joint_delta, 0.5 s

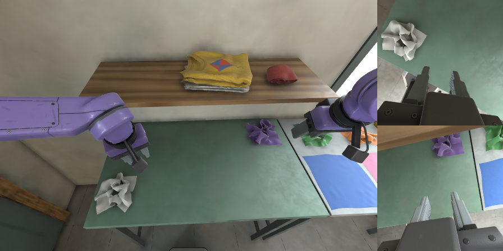R joints 151 87 54 130 -50 -111 77, 426 -329 306, 37 1 -93, 3 -100 0, 40. L joints 147 46 49 133 88 79 -106, 391 151 240, 19 -1 -98, 42 -90 9, 40. Torso joints 750. Base. Head 0 48. Camera 129 0 664, 67 0 -74, 0 -100 0

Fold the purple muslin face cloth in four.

R502503493503493504498500 L495499498501496495505500 T447 B500500500
